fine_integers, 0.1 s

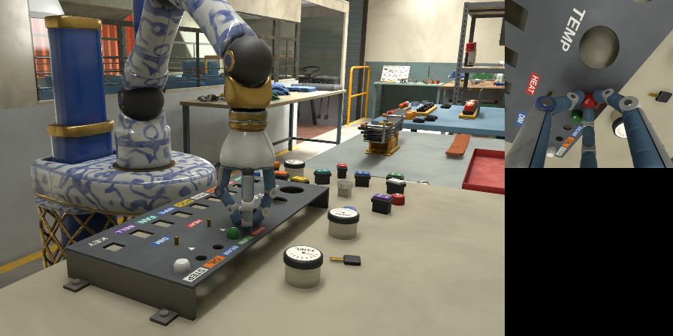R 512 -257 65, 0 -1 -100, 100 1 0, 16, tips 0 -16 146, 14 7 147, -15 8 147. Base. Camera 847 -855 322, -46 85 -24, 88 48 1
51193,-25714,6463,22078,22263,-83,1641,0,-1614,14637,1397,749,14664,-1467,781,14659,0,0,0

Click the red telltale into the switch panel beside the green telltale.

51195,-25715,6442,22077,22262,-85,1810,0,-1675,14611,1497,849,14665,-1567,881,14659,-2,1,3
